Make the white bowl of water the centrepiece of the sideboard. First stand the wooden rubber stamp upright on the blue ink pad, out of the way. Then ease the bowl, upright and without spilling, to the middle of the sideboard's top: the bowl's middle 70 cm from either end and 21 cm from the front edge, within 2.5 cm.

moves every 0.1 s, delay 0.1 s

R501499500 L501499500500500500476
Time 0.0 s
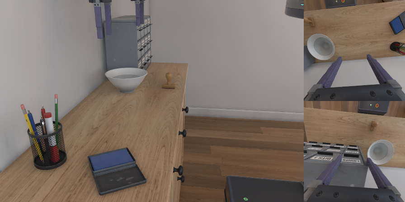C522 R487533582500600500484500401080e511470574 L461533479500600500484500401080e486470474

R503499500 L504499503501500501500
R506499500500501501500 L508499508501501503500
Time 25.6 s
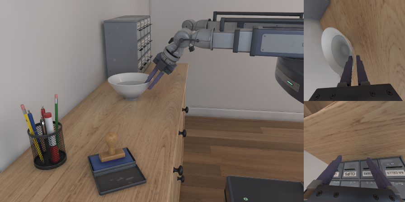C522 R517588614451582529449500414080e570536583 L496587502446580524574559467011e553536479

L502499488
L501499492
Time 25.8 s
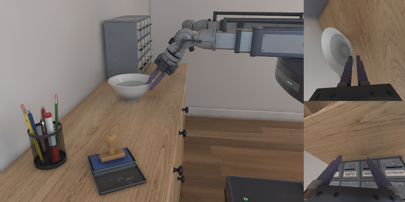C522 R517588614451582529449500414080e570536583 L497587499446580524574559468011e554536476

L500499495
hold
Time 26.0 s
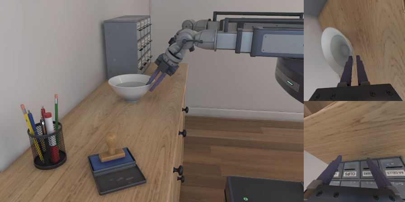C522 R517588614451582529449500414080e570536583 L497587497446580524574559468011e555536475

hold
L500499499
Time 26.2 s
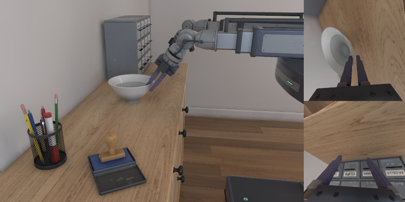C522 R517588614451582529449500414080e570536583 L497587497446580524574559468011e555536475

hold
L500499499500500500500
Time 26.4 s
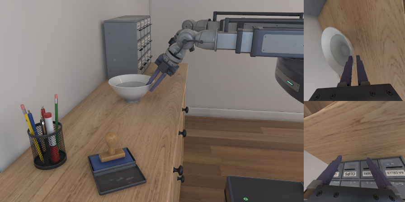C522 R517588614451582529449500414080e570536583 L497587497446580524574559468011e555536475

hold
hold
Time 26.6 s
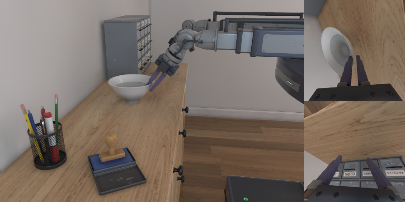C522 R517588614451582529449500414080e570536583 L497587497446580524574559468011e555536474

L500499500
L500499500500499500540
